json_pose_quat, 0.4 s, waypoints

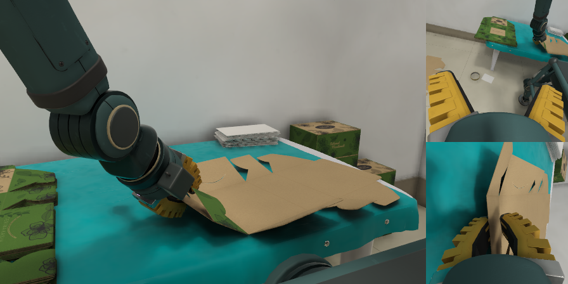R 133 -481 388, -59 -44 -68, -65 -24 72, 12. L 463 58 572, -2 -92 -39, -100 0 5, 87. Camera 277 -23 604, -37 -88 -28, -92 39 -1
{"right": {"position": [0.133, -0.481, 0.388], "rotation": [0.376, 0.775, -0.488, -0.141], "gripper": 0.012}, "left": {"position": [0.463, 0.058, 0.572], "rotation": [0.404, 0.600, -0.580, 0.375], "gripper": 0.087}}

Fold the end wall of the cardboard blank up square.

{"right": {"position": [0.132, -0.480, 0.387], "rotation": [0.376, 0.773, -0.498, -0.115], "gripper": 0.022}}
